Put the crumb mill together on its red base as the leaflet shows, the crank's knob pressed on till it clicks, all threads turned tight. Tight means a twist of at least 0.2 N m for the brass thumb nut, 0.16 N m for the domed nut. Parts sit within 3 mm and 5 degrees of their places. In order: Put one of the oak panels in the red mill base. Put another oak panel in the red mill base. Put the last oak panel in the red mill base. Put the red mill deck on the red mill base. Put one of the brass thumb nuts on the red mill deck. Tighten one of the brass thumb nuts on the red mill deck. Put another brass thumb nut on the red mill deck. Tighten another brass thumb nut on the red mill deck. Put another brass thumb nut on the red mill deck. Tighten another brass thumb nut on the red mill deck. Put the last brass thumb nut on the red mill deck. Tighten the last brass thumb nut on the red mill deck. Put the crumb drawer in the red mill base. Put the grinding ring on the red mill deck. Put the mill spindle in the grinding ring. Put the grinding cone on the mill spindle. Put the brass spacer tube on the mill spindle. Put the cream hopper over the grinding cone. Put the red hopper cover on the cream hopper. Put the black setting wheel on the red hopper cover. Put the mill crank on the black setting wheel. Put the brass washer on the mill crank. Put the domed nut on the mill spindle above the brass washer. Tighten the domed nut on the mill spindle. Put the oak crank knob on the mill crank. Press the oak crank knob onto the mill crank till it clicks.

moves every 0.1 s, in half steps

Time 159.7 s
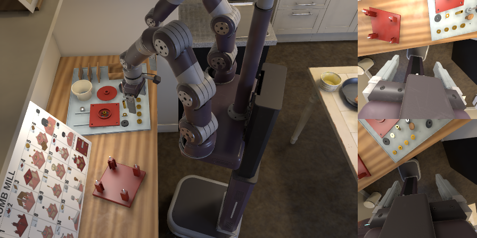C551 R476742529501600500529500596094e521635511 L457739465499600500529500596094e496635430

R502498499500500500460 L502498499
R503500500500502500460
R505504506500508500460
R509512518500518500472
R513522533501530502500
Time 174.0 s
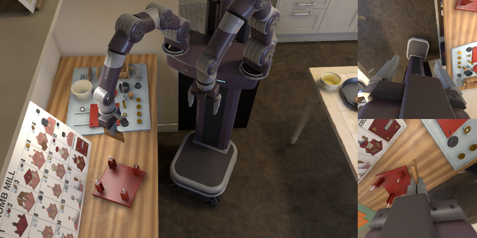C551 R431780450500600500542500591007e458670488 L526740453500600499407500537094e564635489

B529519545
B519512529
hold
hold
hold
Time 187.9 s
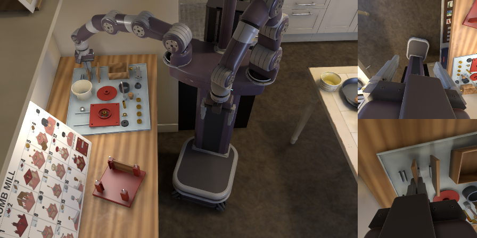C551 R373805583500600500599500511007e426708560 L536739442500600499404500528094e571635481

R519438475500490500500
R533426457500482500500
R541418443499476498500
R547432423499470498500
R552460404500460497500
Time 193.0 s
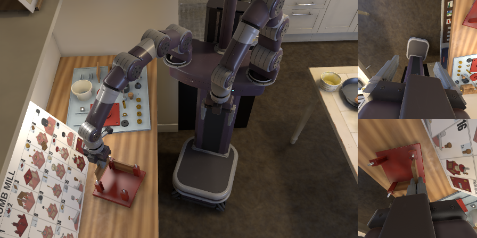C551 R419788420500600500405500532007e454692466 L536739441500600499404500528094e571635481

R502506503
R501510502
R503512500
R504512502
R501508502
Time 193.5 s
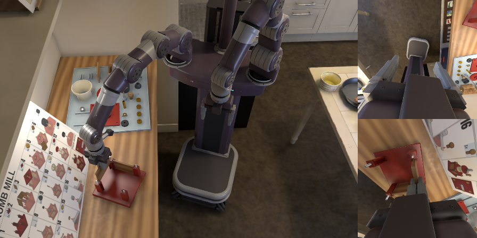C551 R420792420500600500405500532007e453694466 L536739441500600499404500528094e571635481

R501504502
hold
hold
hold
R504502502
R504508502
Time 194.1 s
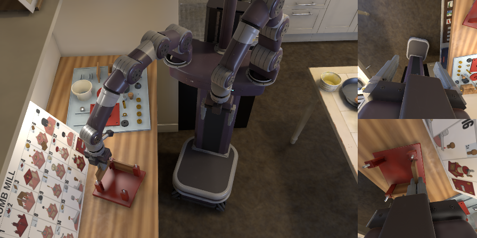C551 R420793420500600500405500532007e453695466 L536739441500600499404500528094e571635481

R501520502
R501530502
R502538503
R501538502
R501534502
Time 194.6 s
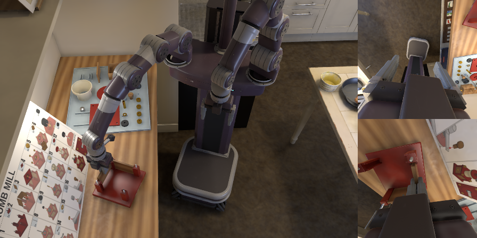C551 R420802420500600500405500532007e452703465 L536739441500600499404500528094e571635481

R503528500
R503516500
R501506502
R501500502
hold
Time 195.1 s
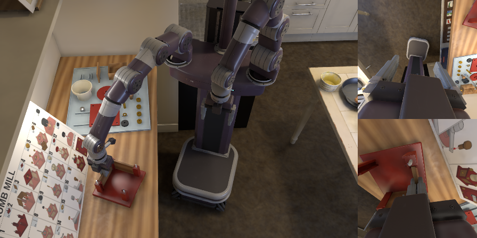C551 R420806420500600500405500532007e452708465 L536739441500600499404500528094e571635481

hold
R501500502500498500529
hold
hold
hold
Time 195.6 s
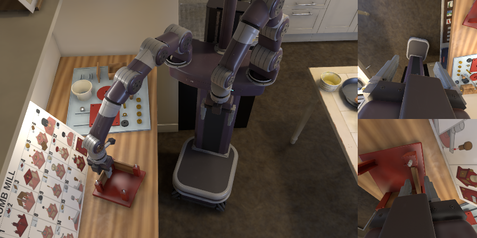C551 R419807420500600500405500532036e452708465 L536739441500600499404500528094e571635481

R504494502
R504488502
R503474500
R501456502
R492450519500508500500
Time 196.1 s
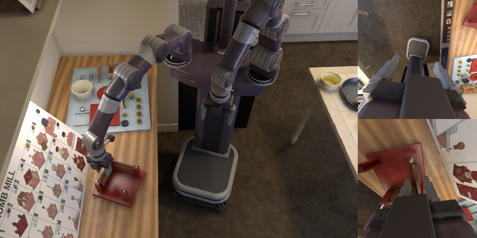C551 R419800420500600500405500532036e453703465 L536739441500600499404500528094e571635481

R475454550500524500500
R460466579500536500500
R452482601500546500500
R454494614502552499500
R461498619503552500500
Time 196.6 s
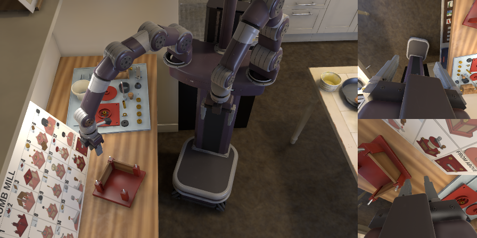C551 R408795445500600499425501567036e445688477 L536739442500600499404500528094e571635481

R466498623503554500500
R470500624502556499500
R472500628500558500500
R474500626501558502500
R476498625503558500500
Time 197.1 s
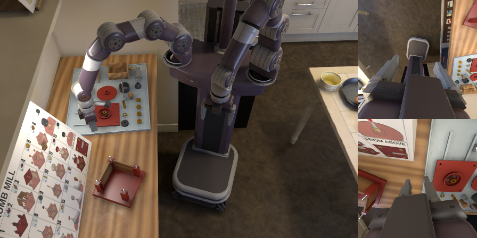C551 R400795479500600499470501595036e437681495 L536739442500600499404500528094e571635481

R477498627502560499500
R480500627502562499500
R480500627503562500500
R480500627501562502500
R482500627501562502500
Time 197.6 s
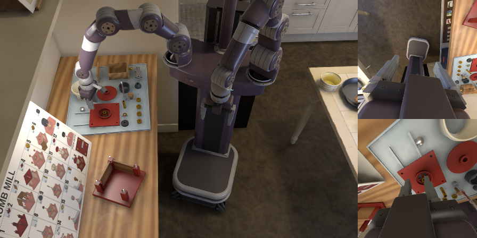C551 R393795513500600499529501596036e431678517 L536739441500600499404500528094e570635481

R484500629502562499500
R485500628502562499500
R485500628503562500500
R485500628503560500500
R485498628501558502500
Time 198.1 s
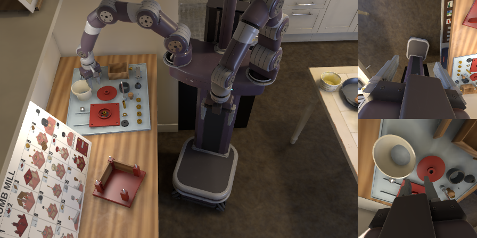C551 R389796548500600499577500564036e429681539 L536739442500600499404500528094e571635481

R485498628501560502500
R487500624503556500500
R491502619503552500500
R491500603501544502500
R491500583501536502500
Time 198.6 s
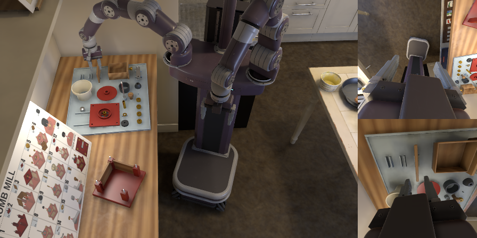C551 R386796579500600499598500521036e431688558 L536739442500600499404500528094e571635481

R494500558503524500500
R497500532503514500500
R499498516501508502500
R501498504
hold
hold
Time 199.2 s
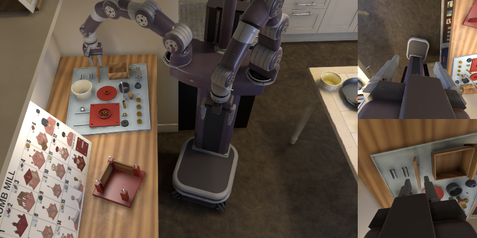C551 R385796585499600500599501511036e431691562 L536739442500600499404500528094e571635481

hold
hold
R500498497
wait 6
R502504499
R504514499
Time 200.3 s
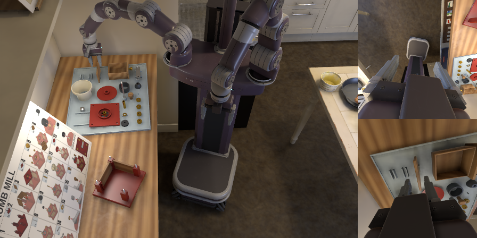C551 R385797585499600500599501511036e431691562 L536739442500600499404500528094e571635481

R504528499499500498500
R504540499
R502542499
R502536499
R502522499
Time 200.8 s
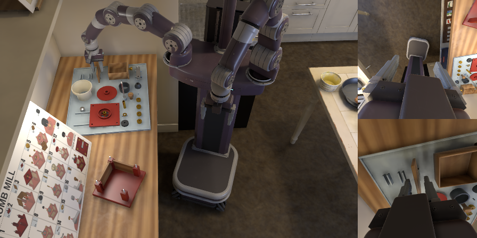C551 R385807585501600499599499511036e430700563 L536739442500600499404500528094e571635481

R503508500
R503502500
hold
R502498499
hold
R502498499500500500464
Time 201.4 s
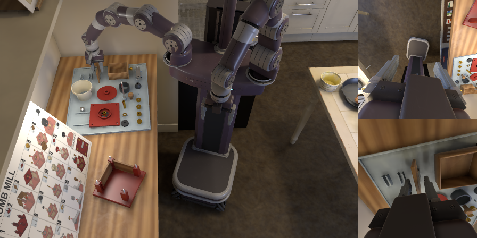C551 R385809585500600500599500511036e429702563 L536739442500600499404500528094e571635481

hold
hold
hold
hold
R502494499
R502486499
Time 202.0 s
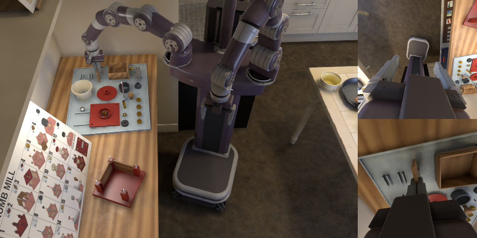C551 R385808585500600500599500511007e429701563 L536739442500600499404500528094e571635481

R503474500
R505462496
R507448479500496500500
R511438459500492500500
R515436435500486500500
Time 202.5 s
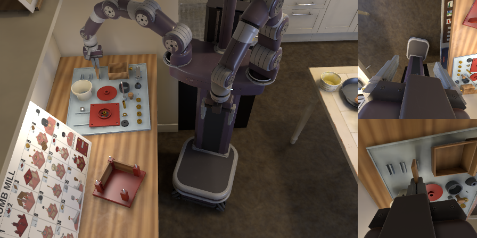C551 R386797580499600500599501514007e431689560 L536739442500600499404500528094e571635481

R522440414499482498500
R526458396499478498500
R527474385499474498500
R528484380499470498500
R528488377499468498500
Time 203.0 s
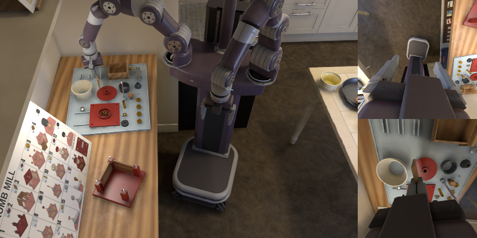C551 R393787549500600501592500539007e434673543 L536739442500600499404500528094e570635481

R530490378499468498500
R531490380499466498500
R529490381497466500500
R530490378497464500500
R531488380499464498500
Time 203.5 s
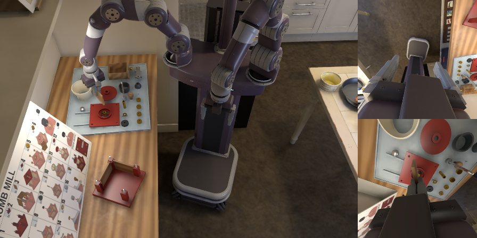C551 R400784516500600501574500567007e437668522 L536739442500600499404500528094e570635481

R529488381499464498500
R529490381497464500500
R529490381497464500500
R530488378497464500500
R530488378497464500500
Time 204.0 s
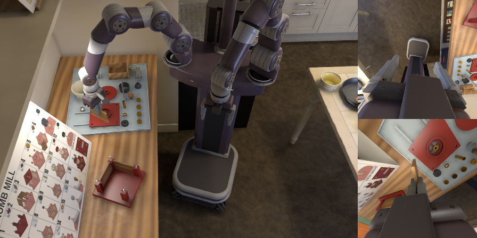C551 R408782483500600501548499588007e443666502 L536739441500600499404500528094e570635481

R531488380499466498500
R529488381499468498500
R531490383497468500500
R531488383497470500500
R529490387497474500500
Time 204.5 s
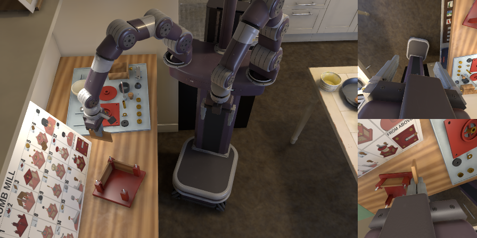C551 R414779454500600501523499597007e450670485 L536739441500600499404500528094e570635481

R528494395497476500500
R524500413497480500500
R517502434497486500500
R511502459497492500500
R508502478500496500500
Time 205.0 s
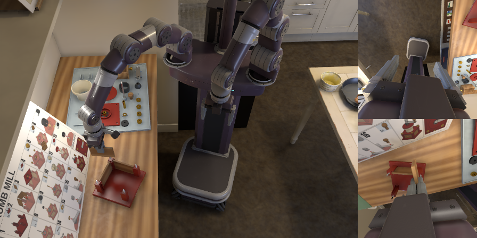C551 R419780432500600500507500600007e453678474 L536739441500600499404500528094e571635481

R505500491500498500500
hold
hold
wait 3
R504496505
hold
